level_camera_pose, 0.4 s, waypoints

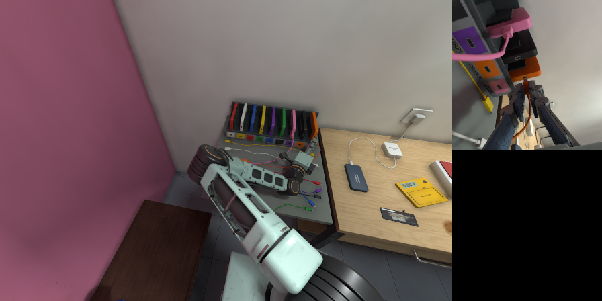R 402 608 563, 60 1 80, 0 -100 1, 11. Base. Camera 696, 0 76 65, 100 0 0
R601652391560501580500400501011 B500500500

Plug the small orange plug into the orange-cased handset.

R601652393561501579500400501000
